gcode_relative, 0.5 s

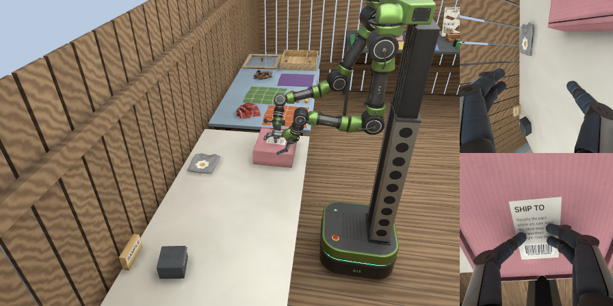R 565 -11 109, 5 0 -100, 0 -100 0, 32, tips 0 -25 145, 12 24 146, -12 24 146. L 551 233 222, 82 -1 -57, -57 0 -82, 100, tips 0 59 145, 12 -58 147, -12 -57 147. Base. Camera 314 1854 1299, 24 -79 -56, -97 -24 -7

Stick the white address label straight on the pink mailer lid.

T1 G91 G1 X-27.7 Y0.2 Z7.9 A0.0 B0.0 C0.0 S32.2
T2 G91 G1 X0.0 Y-0.1 Z0.0
